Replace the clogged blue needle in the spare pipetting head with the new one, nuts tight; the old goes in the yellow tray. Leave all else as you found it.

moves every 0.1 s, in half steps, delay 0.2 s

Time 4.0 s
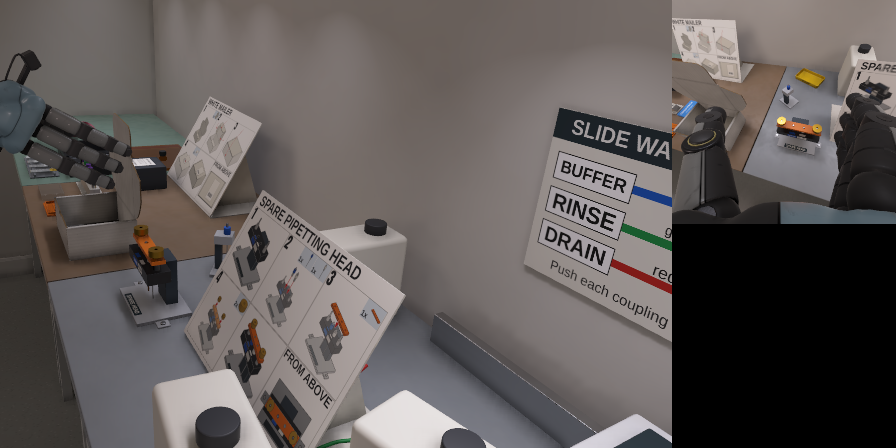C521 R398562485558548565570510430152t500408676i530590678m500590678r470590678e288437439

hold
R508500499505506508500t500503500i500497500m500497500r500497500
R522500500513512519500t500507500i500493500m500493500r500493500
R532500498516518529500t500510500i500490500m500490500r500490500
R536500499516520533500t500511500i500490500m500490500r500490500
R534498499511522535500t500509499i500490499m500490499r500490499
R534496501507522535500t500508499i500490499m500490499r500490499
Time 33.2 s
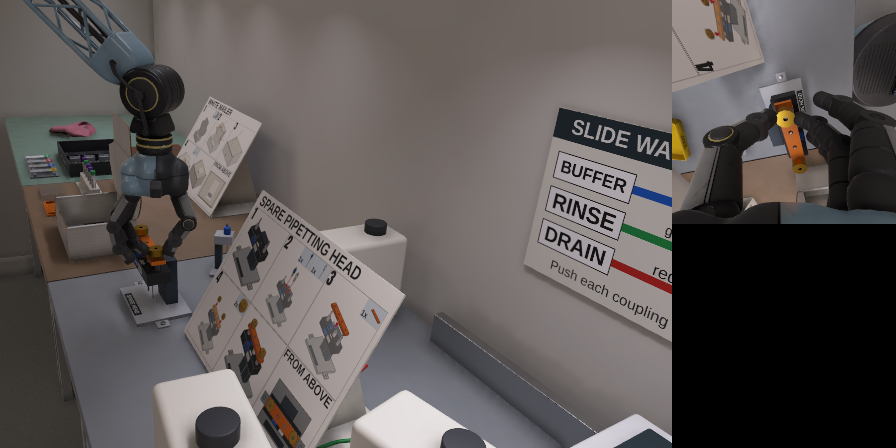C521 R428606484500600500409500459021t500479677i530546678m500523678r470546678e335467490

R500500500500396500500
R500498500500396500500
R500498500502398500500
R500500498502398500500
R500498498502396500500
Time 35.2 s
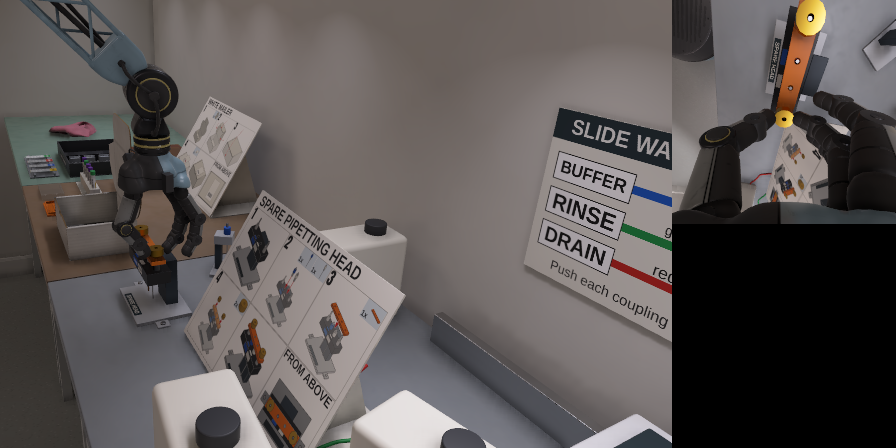C521 R427606483500600500563500578021t500477676i530546678m500521677r470546678e346463448

R500498498502398500500t500514499
R500500498502396502500t500516496
R500500498502396500500t500517493
R502500500500398500500
R502500500502398500500
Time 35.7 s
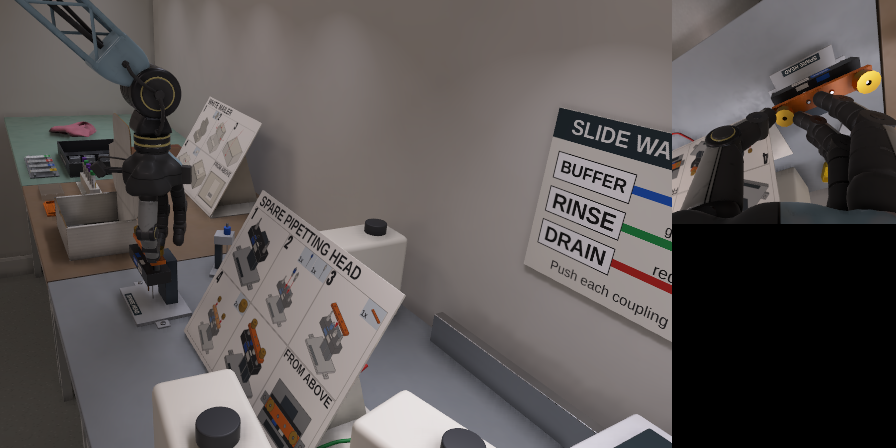C521 R427606483500600500478500598021t500479678i530546678m500522678r470546678e349465436

R500500502502398500500
R500498502502396500500
R500498502500396500500
R500498502500396500500
R500498500500398500500
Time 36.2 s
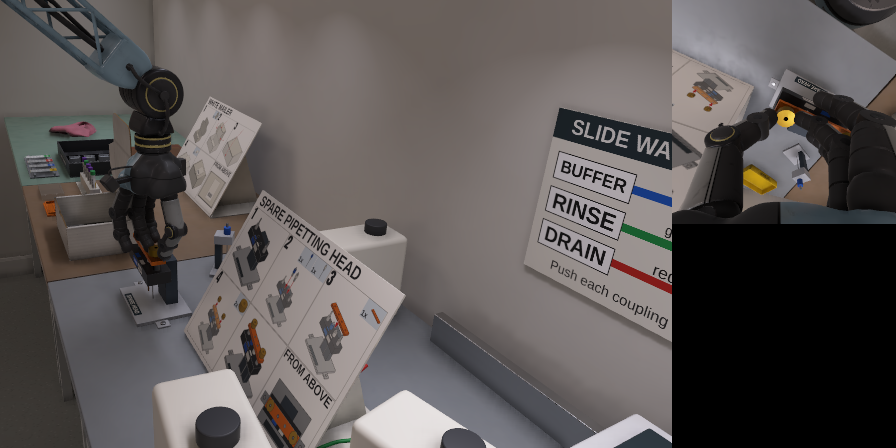C521 R428606483500600500414500551021t500479677i530546678m500523678r470546678e352469427

R498498500500398500500
R498498500500398500500
R498498500500398500500
R500498498500422500500e515528459
R500498498500460500500
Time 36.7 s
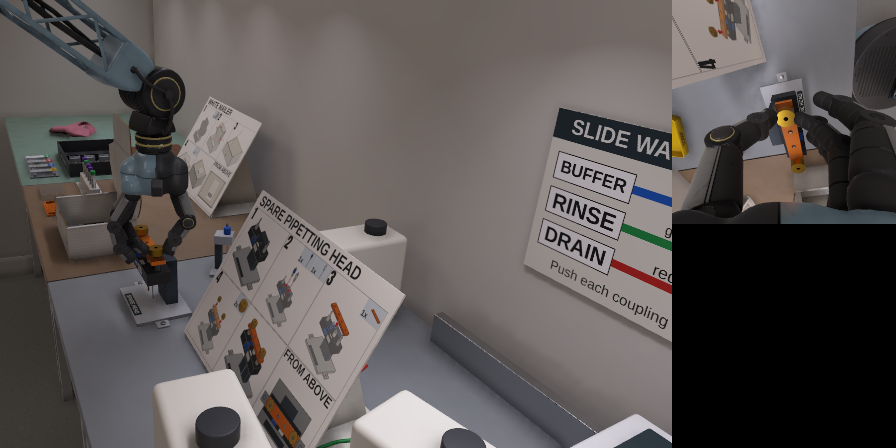C521 R427606484500600500406500465021t500479677i530546678m500523678r470546678e356475417

hold
hold
Rt500496500m500486495
Rt500481499m500510500
Rt500484497m500512499
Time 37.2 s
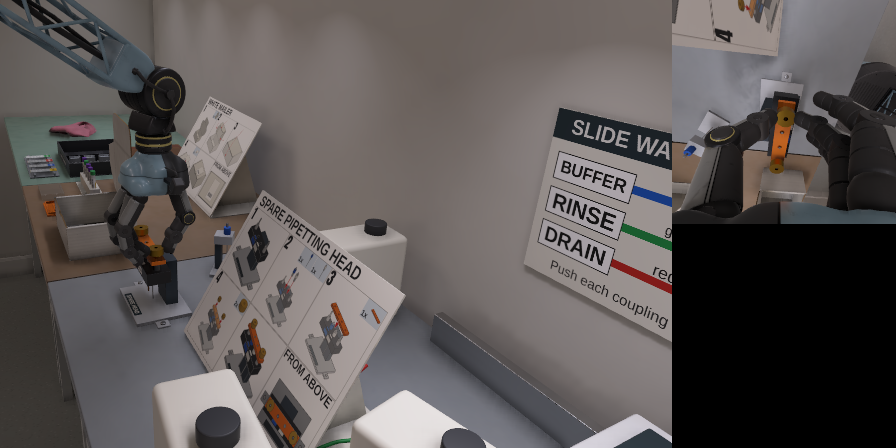C521 R427606484500600500419500441021t500479677i530546678m500523678r470546678e358479411

Rt500484497
Rt500494499m500507500
Rt500501501m500499501
Rt500505501m500497501
hold
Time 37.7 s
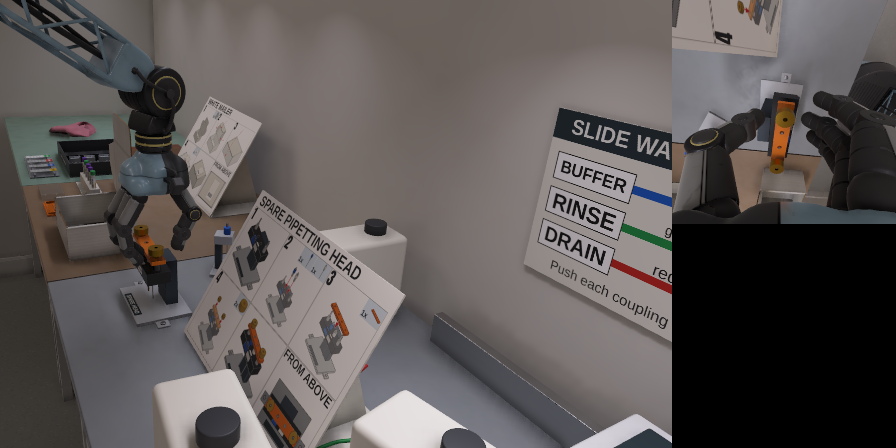C521 R427605483500600500419500442049t500462675i530546678m500534677r470546678e358479411

Rm500498500
Rt500502500
Rm500499500
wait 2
R500498500500540500500
R500498500500578500500
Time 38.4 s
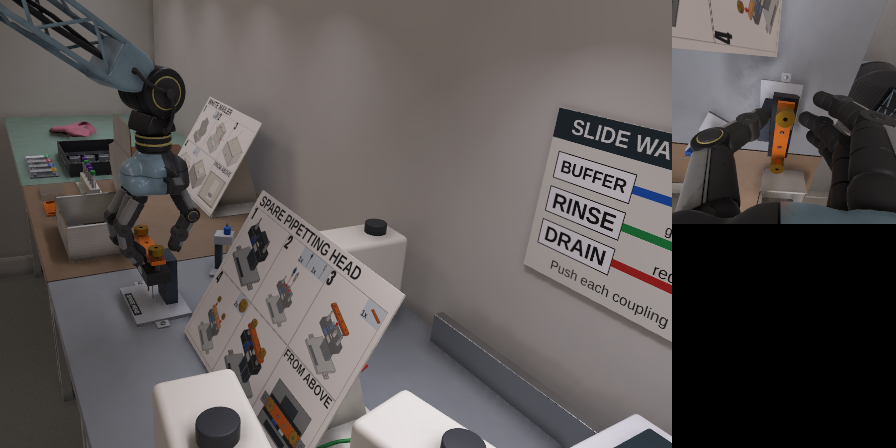C521 R427606483500600500419500442040t500467676i530546678m500531678r470546678e358479411

R500496500500600500500
R498496500500602500500
R500498498500602500500
R500498500500602500500
R500498500500602500500
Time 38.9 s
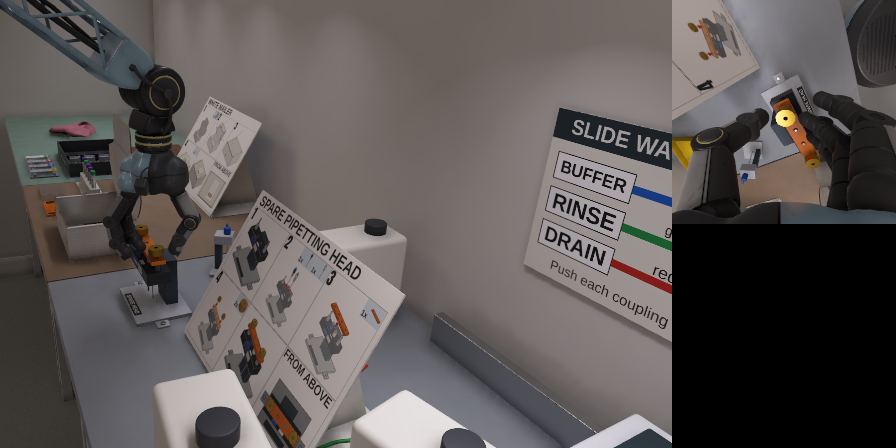C521 R427605483500600500401500517040t500467676i530546678m500531678r470546678e354472421

R498500500500602500500
R498500500498602500500
R498500500498602500500
R500498500500600500500
R498500498500600500500
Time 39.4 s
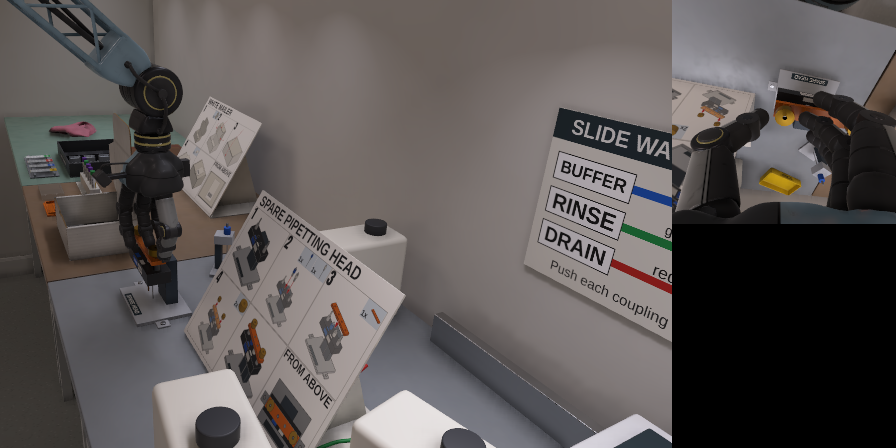C521 R427605483500600500451500587040t500467676i530546678m500531678r470546678e350466433

R500500498500602500500
R498500500498602500500
R498500502498602500500
R500500502500600500500e489494535
R500500500500602500500
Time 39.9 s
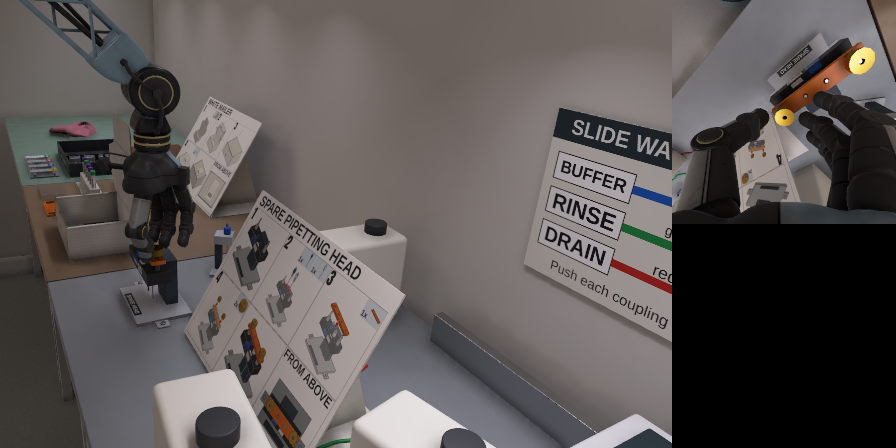C521 R427605483500600500537500593040t500467676i530546678m500531678r470546678e346463444

R500500500500602500500
R498500502500602500500
R498500502498600500500
R500500500498600500500
R500498502500602500500
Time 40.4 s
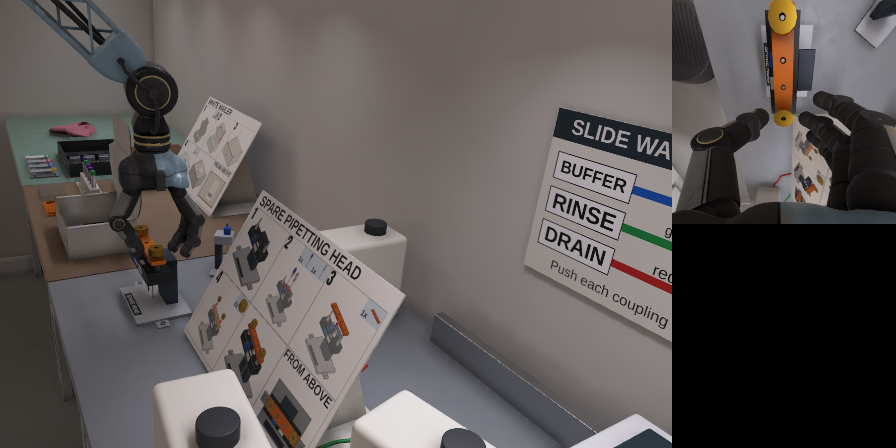C521 R427605483500600500595500530040t500467676i530546678m500531678r470546678e343462454

R500500502500602500500
R500500500500602500500
R500500500498600500500
R500500500498602500500
R500502500498602500500
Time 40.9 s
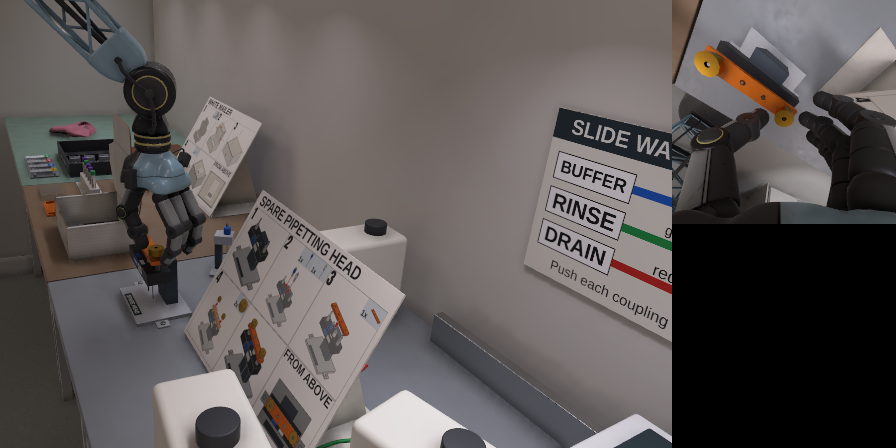C521 R427605484500600500583500445040t500467676i530546678m500531678r470546678e341462464

R502504502500602500500
R502504502500600500500e493506534
R500502500498592500500
R500502500498558500500
hold
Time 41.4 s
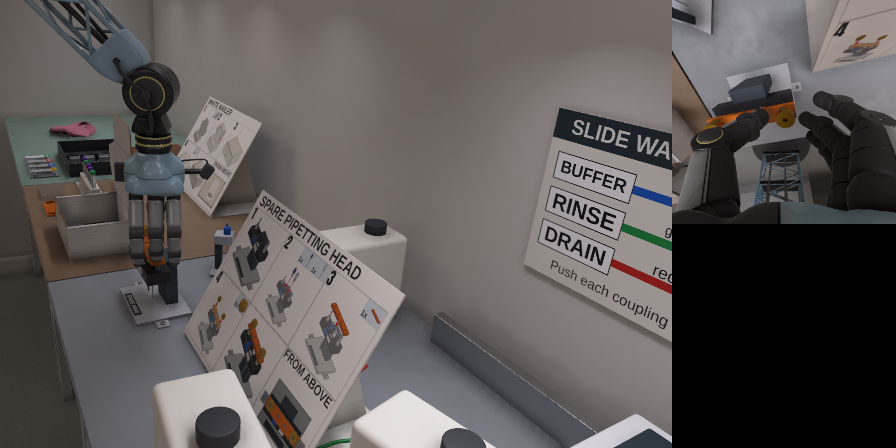C521 R427605484500600500511500401040t500467676i530546678m500531678r470546678e339463474

hold
hold
R500498500500500500500t500502500m500498500
Rt500512500m500487499
Rm500484496
Rm500484496
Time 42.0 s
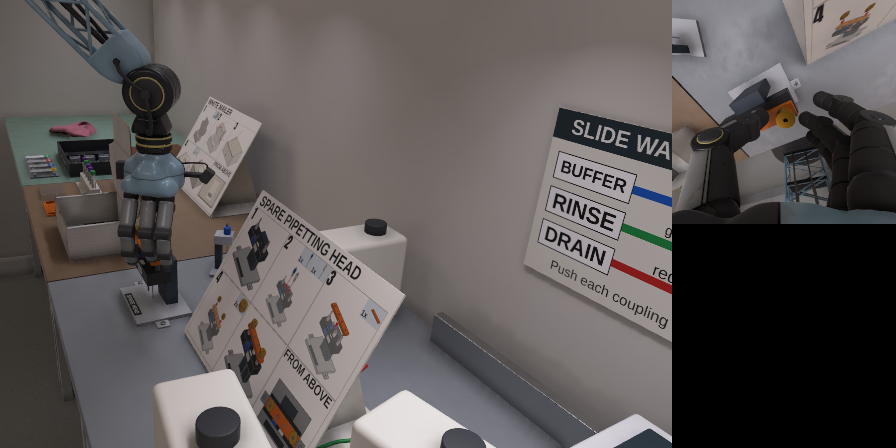C521 R427605484500600500501500400038t500468676i530546678m500530678r470546678e338463475

Rm500482494
Rt500507499m500481493
Rt500509499
Rt500513498
Rt500515496
Rt500517495
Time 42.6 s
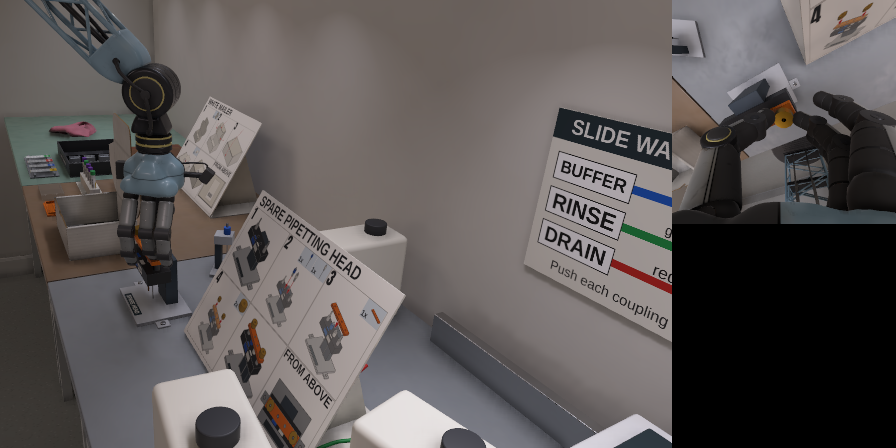C521 R428605484500600500501500400022t500476677i530546678m500522677r470546678e338463475

Rt500518493
hold
hold
hold
R498500498500460500500
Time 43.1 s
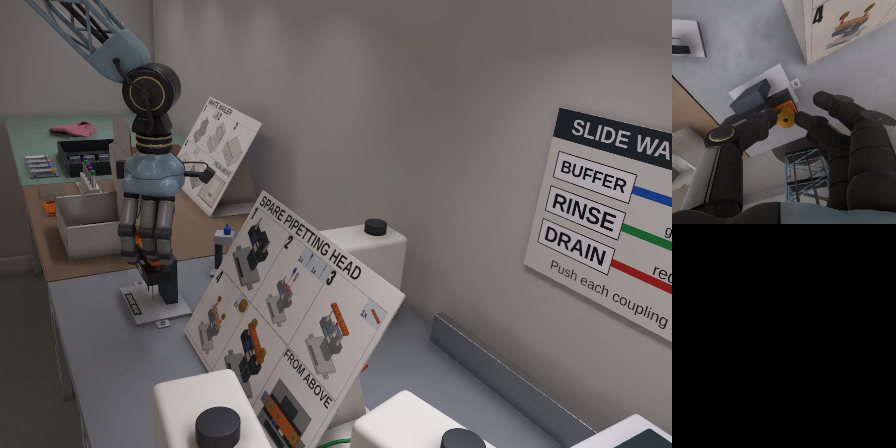C521 R428605484500600500501500400021t500479677i530546678m500524678r470546678e338463475

R498500498500420500500
R498500498502398500500
R498500496502398500500
R498500496502398500500
R500500496500398500500t500500499
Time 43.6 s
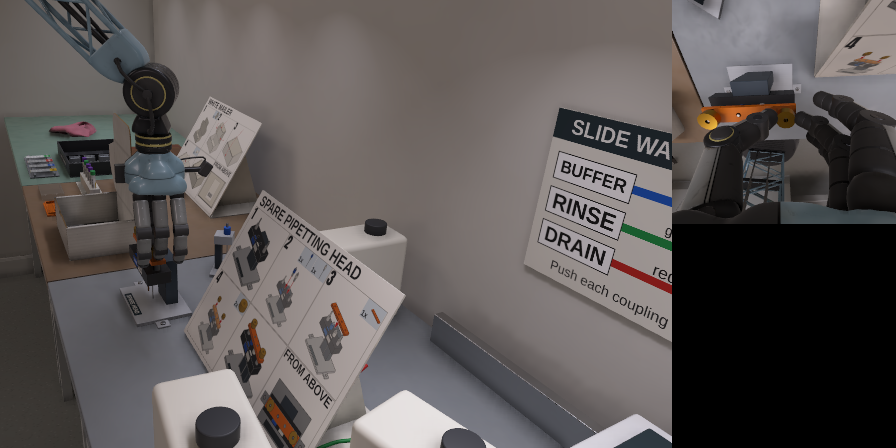C521 R427605484500600500558500419021t500480677i530546678m500524678r470546678e340462468

R500500496500398500500t500499498
R500500496502398500500
R498500498502398502500t500505496
R498500498500398502500t500509496
R498500498500398500500t500513496
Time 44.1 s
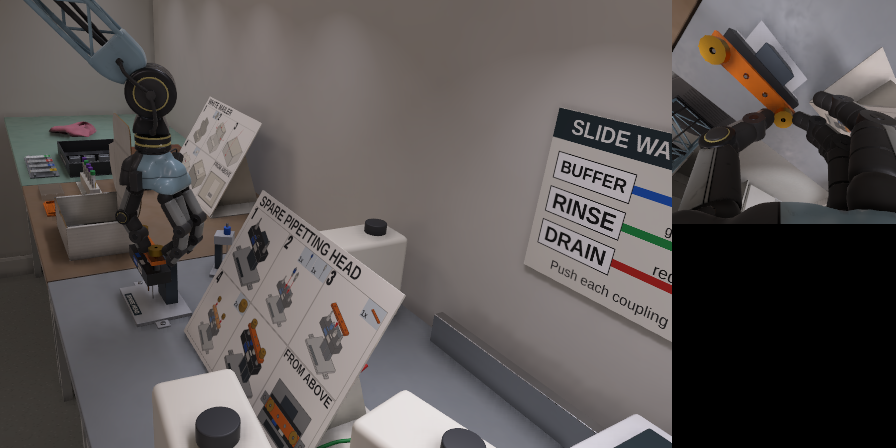C521 R427606484500600500600500494023t500475676i530546678m500521677r470546678e343462458

R498498496502398500500
R498498496502398500500e514504449
R500498496500398500500
R500498496500398500500t500505500
R502498496500398500500t500508500
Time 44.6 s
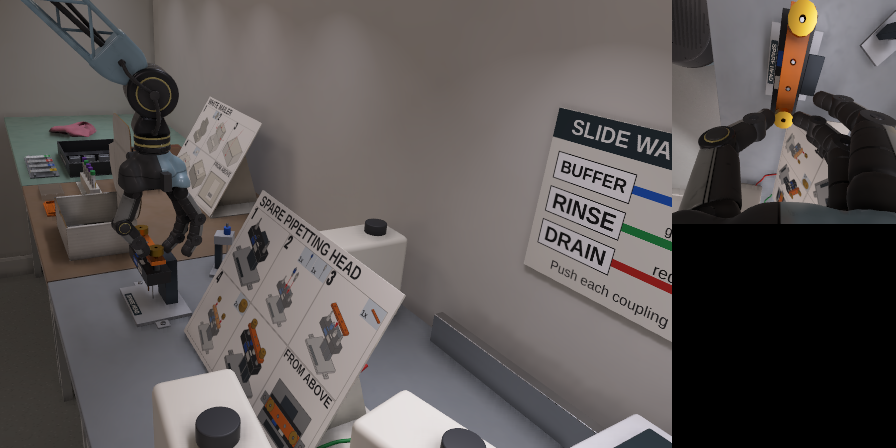C521 R427606484500600500567500574022t500476676i530546678m500521677r470546678e345462448

R502498496500398502500t500511500
R502498496500398500500t500515498
R504500496502398500500t500518496
R504500498502398500500t500519494
R504500500502398500500
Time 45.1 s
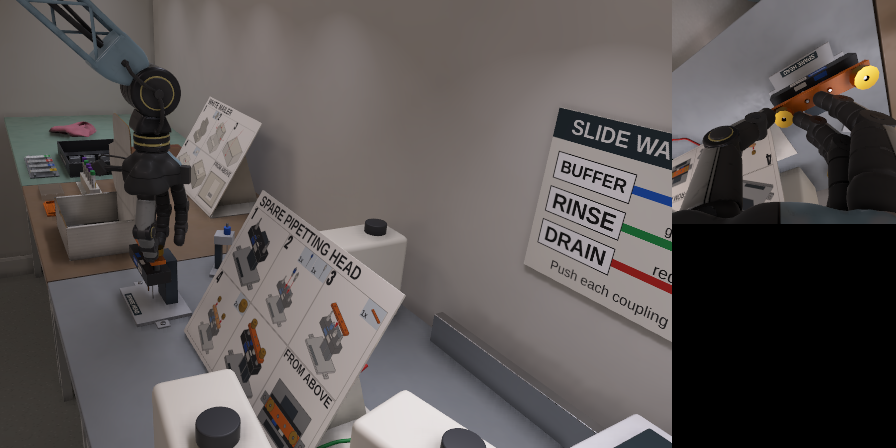C521 R427605483500600500485500599022t500478678i530546678m500523677r470546678e348465437

R504500502502398500500
R504500502502398500500
R502500504500398500500e520526449
R502500504500398500500
R500500504502396500500
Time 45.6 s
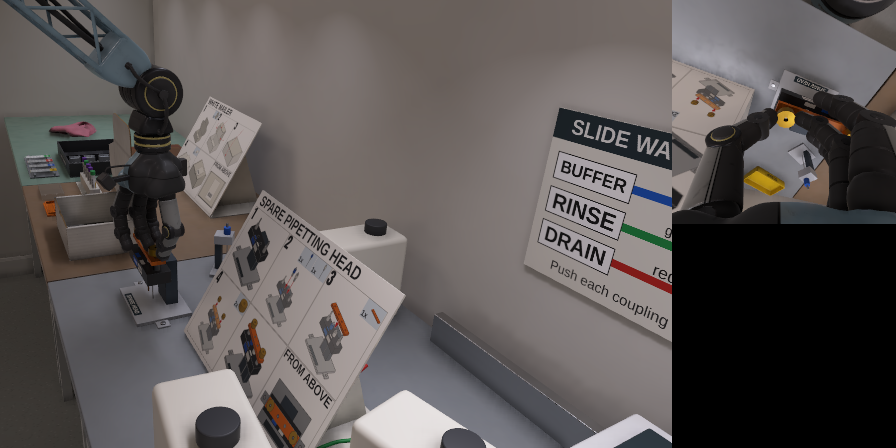C521 R427605483500600500414500551021t500480678i530546678m500524678r470546678e352469426

R500500504502396500500
R498500502500398500500
R500500502500400500500
R498500500500408502500
R498500500500442502500
